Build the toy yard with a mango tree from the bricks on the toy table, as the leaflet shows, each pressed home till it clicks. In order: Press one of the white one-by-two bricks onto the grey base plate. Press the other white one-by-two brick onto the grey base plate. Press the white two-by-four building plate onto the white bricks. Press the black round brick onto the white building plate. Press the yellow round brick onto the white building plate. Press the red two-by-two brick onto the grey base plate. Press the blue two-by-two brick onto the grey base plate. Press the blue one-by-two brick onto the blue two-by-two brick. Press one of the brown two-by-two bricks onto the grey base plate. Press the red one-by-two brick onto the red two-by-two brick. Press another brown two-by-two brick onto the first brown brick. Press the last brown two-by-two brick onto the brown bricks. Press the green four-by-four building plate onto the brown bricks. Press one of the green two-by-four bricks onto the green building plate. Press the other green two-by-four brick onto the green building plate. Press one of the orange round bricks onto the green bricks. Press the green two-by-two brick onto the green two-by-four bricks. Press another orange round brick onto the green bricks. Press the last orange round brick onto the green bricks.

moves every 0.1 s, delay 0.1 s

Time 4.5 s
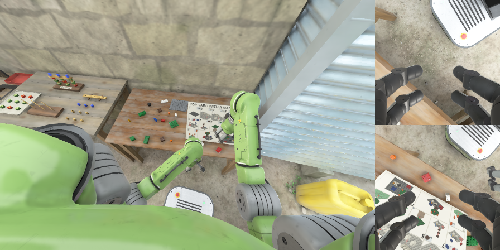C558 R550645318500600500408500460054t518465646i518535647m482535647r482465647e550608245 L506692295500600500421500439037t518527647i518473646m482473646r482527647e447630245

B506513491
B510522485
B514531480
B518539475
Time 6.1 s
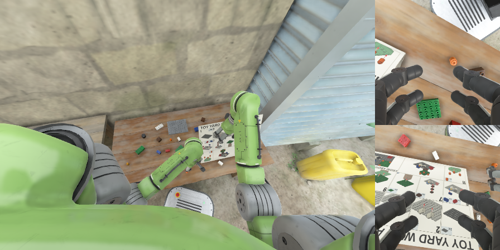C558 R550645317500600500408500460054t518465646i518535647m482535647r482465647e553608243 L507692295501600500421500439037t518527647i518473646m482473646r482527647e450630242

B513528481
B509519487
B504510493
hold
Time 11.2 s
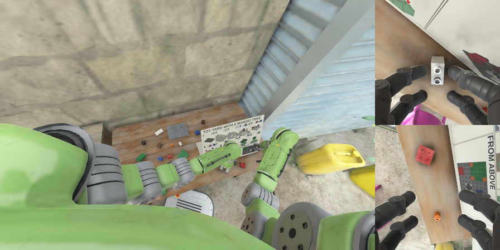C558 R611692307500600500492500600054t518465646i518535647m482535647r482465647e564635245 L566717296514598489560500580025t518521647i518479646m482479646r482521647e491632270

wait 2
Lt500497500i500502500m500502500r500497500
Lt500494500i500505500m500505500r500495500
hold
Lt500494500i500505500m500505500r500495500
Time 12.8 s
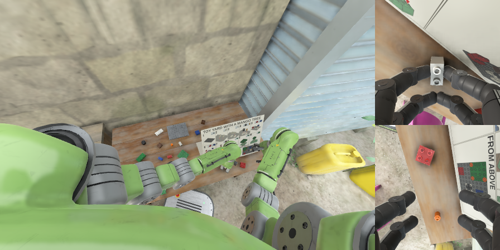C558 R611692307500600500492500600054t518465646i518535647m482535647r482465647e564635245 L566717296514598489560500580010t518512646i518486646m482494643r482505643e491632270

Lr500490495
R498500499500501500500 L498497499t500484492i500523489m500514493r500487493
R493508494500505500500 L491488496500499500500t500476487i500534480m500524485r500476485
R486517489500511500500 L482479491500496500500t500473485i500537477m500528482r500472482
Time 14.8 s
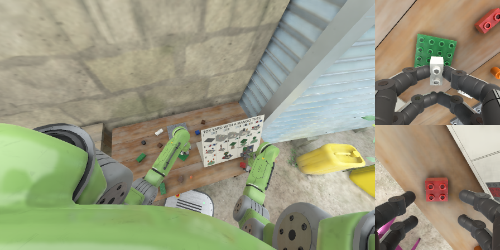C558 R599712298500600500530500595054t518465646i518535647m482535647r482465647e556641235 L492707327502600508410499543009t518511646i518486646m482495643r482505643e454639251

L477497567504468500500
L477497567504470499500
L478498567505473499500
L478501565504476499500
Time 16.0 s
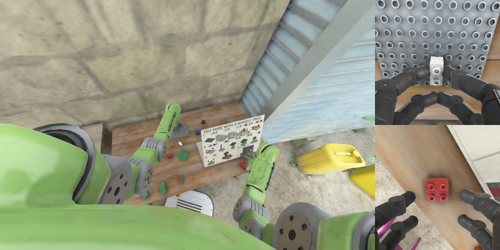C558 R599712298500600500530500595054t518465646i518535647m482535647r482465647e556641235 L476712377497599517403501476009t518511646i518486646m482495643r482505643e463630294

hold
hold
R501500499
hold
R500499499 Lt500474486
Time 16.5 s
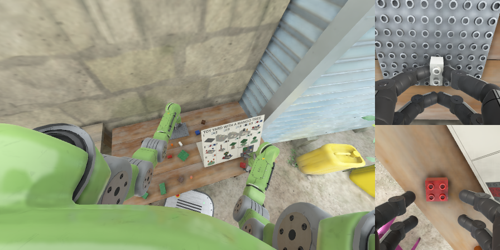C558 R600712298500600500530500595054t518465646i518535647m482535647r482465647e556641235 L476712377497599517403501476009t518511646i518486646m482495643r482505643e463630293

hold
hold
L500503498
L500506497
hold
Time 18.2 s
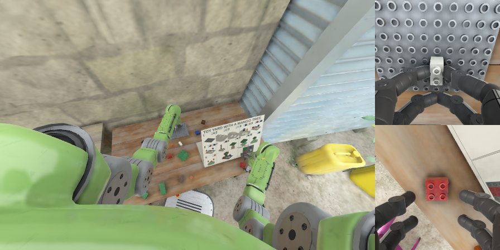C558 R600712298500600500530500595054t518465646i518535647m482535647r482465647e556641235 L476715376497599517403501476009t518511646i518486646m482495643r482505643e463631293

L500506498
hold
hold
L499505498
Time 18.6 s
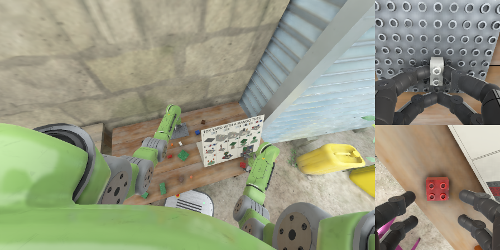C558 R600712298500600500530500595054t518465646i518535647m482535647r482465647e556641235 L476716377497599517403501476009t518511646i518486646m482495643r482505643e463630295

hold
L500506498
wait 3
L499507497
hold
hold
L499508497
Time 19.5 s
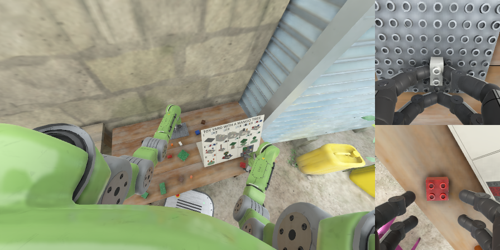C558 R600712298500600500530500595054t518465646i518535647m482535647r482465647e556641236 L476716377497599517403501476009t518511646i518486646m482495643r482505643e463630295

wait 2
L500510497
L499511497
Lt500473485i500538477
hold
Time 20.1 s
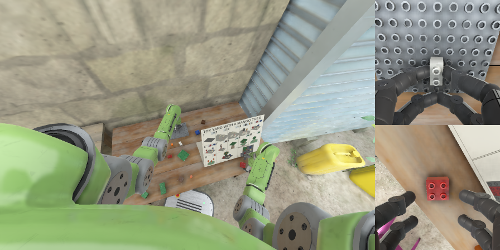C558 R600712299500600500530500595054t518465646i518535647m482535647r482465647e556641236 L476716378497599517403501476009t519510646i518486646m482495643r482505643e463630296

hold
L500512496
L499514496
hold
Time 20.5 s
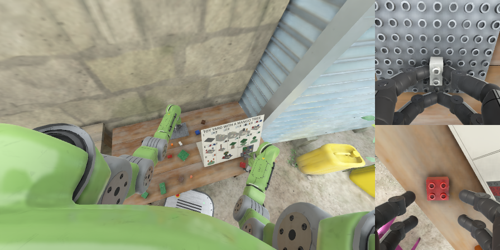C558 R600712299500600500530500595054t518465646i518535647m482535647r482465647e556641236 L476716378496599517403501476008t519510646i518486646m482495643r482505643e463630296

hold
L500506497t500480490i500530484m500522487r500478487
L500500498t500493497i500511496m500508496r500492496
L500499498t500500499i500500501m500499500r500501500
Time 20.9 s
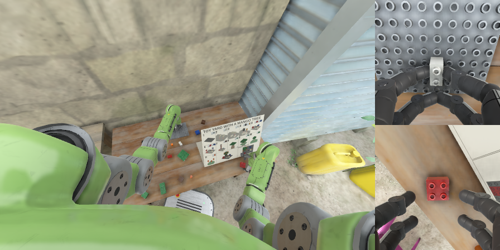C558 R600712298500600500530500595054t518465646i518535647m482535647r482465647e556641236 L476716377497599517403501476009t518511646i518486646m482495643r482505643e463630295

Lt500501500i500499500r500501500
Lt500501500i500499500m500499500r500501500
Lt500501500i500498500m500498500r500501500
Lt500505500i500495500m500494501r500506501
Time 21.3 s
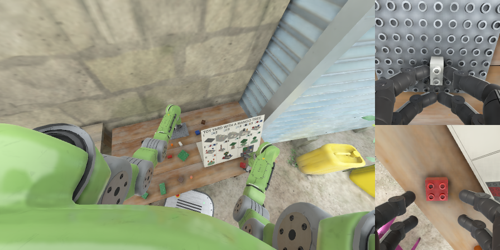C558 R600712298500600500530500595054t518465646i518535647m482535647r482465647e556641235 L476716376497599517403501476013t518513646i518484646m482493643r482507644e463631294

Lt500507500i500494500m500491502r500509502
Li500493500m500491502r500509502
Li500493501m500493502r500507502
Li500496500r500505501
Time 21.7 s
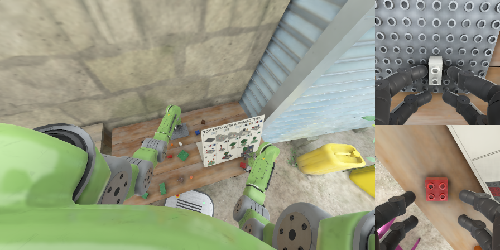C558 R600712298500600500530500595054t518465646i518535647m482535647r482465647e556641234 L476716376497599517403501476025t518520646i518479646m482484645r482516645e463631293

Li500498501m500497501
Li500500501
Li500503500
L500497499t500504500i500500499m500495500r500505500
L501488494500497499500t500510500i500493499m500489500r500510500
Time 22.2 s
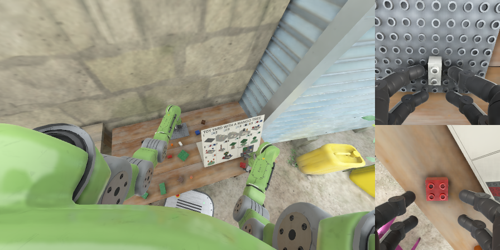C558 R600712298500600500530500595054t518465646i518535647m482535647r482465647e556641235 L476716376497599517403501476028t518520646i518476647m482481646r482519646e463631293

L502479486500491498500t500514500i500487500m500485500r500515500
L503481476499476496500i500489500
L504488469497463494500
L505494469497457494500i500498500
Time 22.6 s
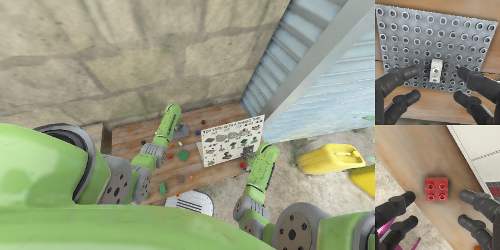C558 R600712298500600500530500595054t518465646i518535647m482535647r482465647e556641234 L477710372497599516406503466046t518531646i518469646m482470647r482530646e462633286

L505497472497455494500
L504498474497455494500
Re500499501 L504498476496455495500e498504486
L503499475496455495500e498504487
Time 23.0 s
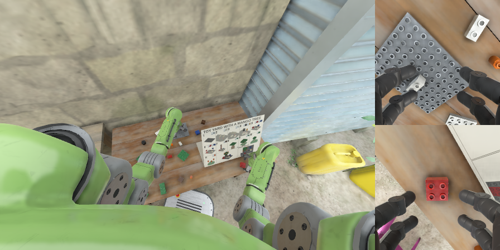C558 R600712298500600500530500595054t518465646i518535647m482535647r482465647e556641235 L479707358498599510454508412053t518535646i518465646m482465646r482535646e461634278

L504499474497455496500
L504500471496456497500
L504501471496457498500
L504504473497464498500
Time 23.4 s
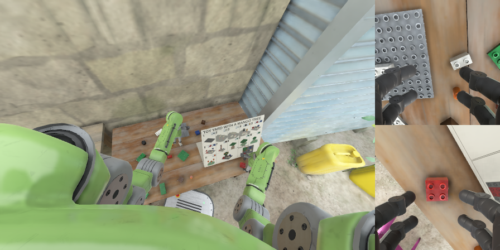C558 R600713298500600500530500595054t518465646i518535647m482535647r482465647e556641235 L481708347499600504519504402053t518535646i518465646m482465646r482535646e460635271

L504507476498473499500
L502510486499486500500
L500511495
L500507499
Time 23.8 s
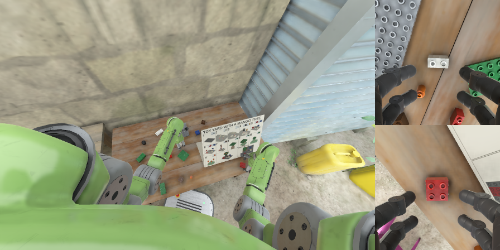C558 R600712298500600500530500595054t518465646i518535647m482535647r482465647e556641235 L482711337500600500557501418053t518535646i518465646m482465646r482535646e459635265

hold
L500500499500500499500
hold
L499499499
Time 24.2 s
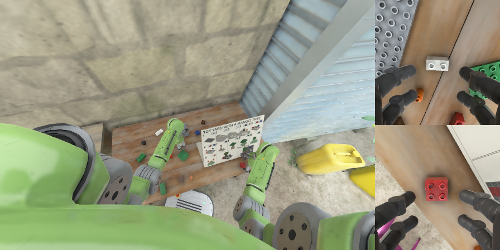C558 R600712298500600500530500595054t518465646i518535647m482535647r482465647e556640235 L482713337500600500557500418053t518535646i518465646m482465646r482535646e459636264

L499500500t500498500i500502500m500503500r500497500
L501508501500501500500t500492500i500508500m500508500r500492500
L502515501500502500500t500489500i500512500m500512500r500488500
L501513500500502500500t500489500i500512500m500512500r500488500
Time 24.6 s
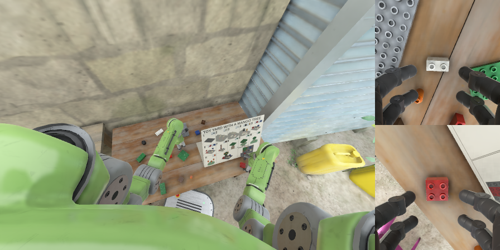C558 R600712298500600500530500595054t518465646i518535647m482535647r482465647e556641235 L482714337500600500557500418049t518532646i518467646m482468646r482533646e459636265

L500507500t500489500i500512500m500512500r500488500
Lt500498500i500504499m500504499r500496499
Lt500489496i500517494m500516494r500484494
Lt500479490i500530485m500527486r500473486
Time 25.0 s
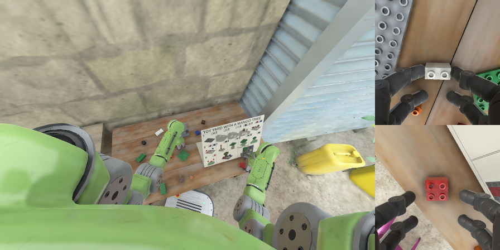C558 R600712298500600500530500595054t518465646i518535647m482535647r482465647e556641235 L483718337500600500555500417028t518522647i518478647m482481646r482519646e459636266

Lt500473487i500537480m500533482r500467482
Lm500522488r500478488
Lt501472488i500539480m500521489r500479489
L499497500t501473488
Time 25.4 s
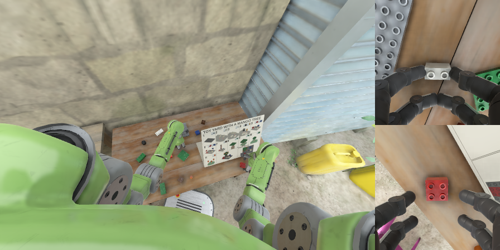C558 R600712298500600500530500595054t518465646i518535647m482535647r482465647e556641235 L483718337500600500555500417025t518520645i518479645m482495640r482505640e459637266

L496487504500501500500m500521488
L490477512500503500500
L479478528500508500500
L469483543500514500500
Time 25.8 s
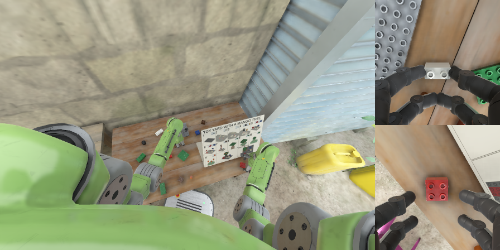C558 R600712298500600500530500595054t518465646i518535647m482535647r482465647e556640235 L482714339500600500554500416025t519520646i518479646m482495641r482505641e459635267

L463490550500518500500
L463496550500518501500
L471503540500513501500
L480509527501508500500
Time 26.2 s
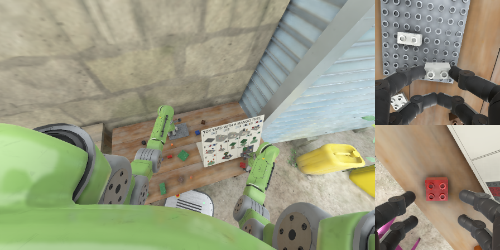C558 R600712298500600500530500595054t518465646i518535647m482535647r482465647e556640235 L467708360500600499532499405025t519520646i518479646m482495641r482505641e458631285

L489512512
L497511502
L500506499501500501500
hold
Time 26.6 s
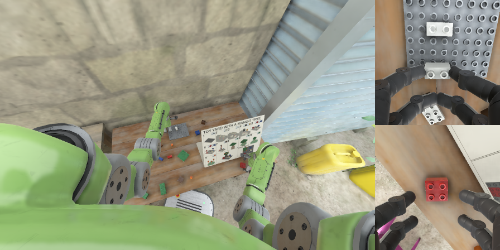C558 R600712298500600500530500595054t518465646i518535647m482535647r482465647e556640234 L461713368501600500525499403025t519520646i518479646m482495641r482505641e457629294

hold
hold
L500500499
L501501499
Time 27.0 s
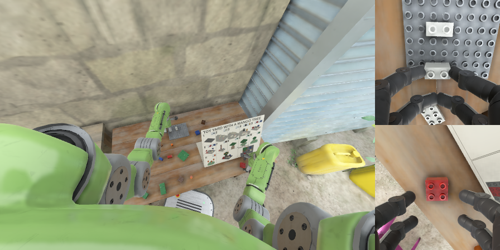C558 R600712298500600500530500595054t518465646i518535647m482535647r482465647e556641235 L461713368500600500525500403025t519520646i518479646m482495641r482505641e457629294

L502503499500502500500
L502503499i501539479
L501501499500501500500i501539479
L500500499i501539479
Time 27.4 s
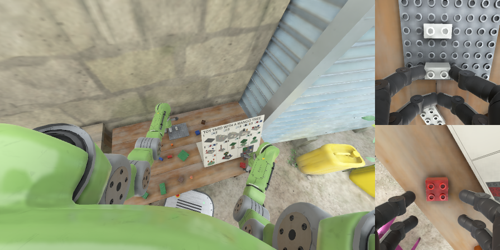C558 R600712298500600500530500595054t518465646i518535647m482535647r482465647e556641235 L462715368500600500523500403025t519520646i518479646m482495641r482505641e457629294

Li501539479
Li502539479
L500500499t499473487i502539479
L500502499i502539479
L500504499i502539479
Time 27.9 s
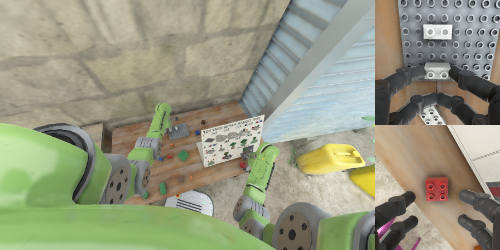C558 R600712298500600500530500595054t518465646i518535647m482535647r482465647e556640235 L462715368500600500523500403025t519520646i518479646m482495641r482505641e457629295

L500504498i502539479
L499505498i502539479
L499507498i502539479
Li502539479
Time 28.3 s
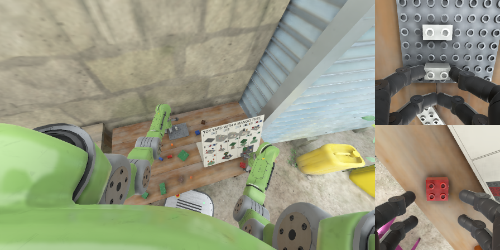C558 R600712298500600500530500595054t518465646i518535647m482535647r482465647e556641235 L462717368500600500523500403025t518520645i518479646m482495641r482505641e457629296

Li502539479
Li502539480
Li502539480
Li502539480
Lt500486495i501521492m500511494r500489494
L500501499t500499500i500501500m500501500r500499500
L500499499t500501500i500499500m500499500r500501500
Lt500501500i500499500m500499500r500501500
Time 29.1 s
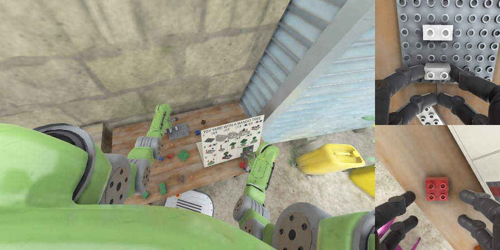C558 R600712298500600500530500595054t518465646i518535647m482535647r482465647e556641235 L462716369500600500523500403027t518521646i518478646m482494642r482506642e457629296

Lt500502500i500499500m500499500r500501500
Lt500502500i500498500m500498500r500502500
Lt500507500i500494500m500487502r500513502
Lm500484504r500516504
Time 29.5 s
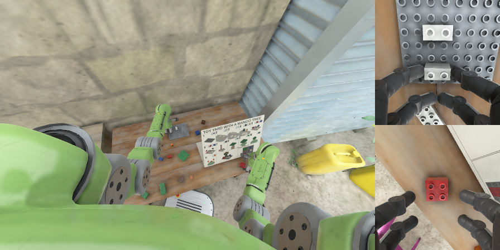C558 R600712298500600500530500595054t518465646i518535647m482535647r482465647e556640235 L462717368500600500523500403031t518523646i518476646m482492642r482508642e457629295

Lt501504501i500497501m500484504r500516504
L499495499t501500501i500500501m500490503r500510503
L498486499i500501500m500494501r500506501
L493478498500496500500t500499500i500501500r500503501
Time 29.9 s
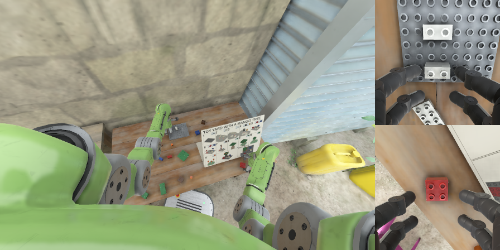C558 R600712298500600500530500595054t518465646i518535647m482535647r482465647e556640234 L462715368500600500523500403041t519528647i518472647m482475646r482525646e457629295

L484473496500485500500
L478475495500479500500
L479481496500482500500
L485489497500488500500
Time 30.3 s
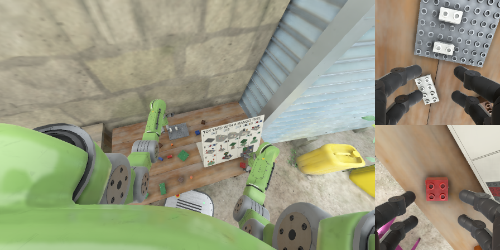C558 R600712298500600500530500595054t518465646i518535647m482535647r482465647e556641235 L455705367500600500543500410039t519528647i518472647m482473646r482527647e455628291

L493495499
hold
hold
hold
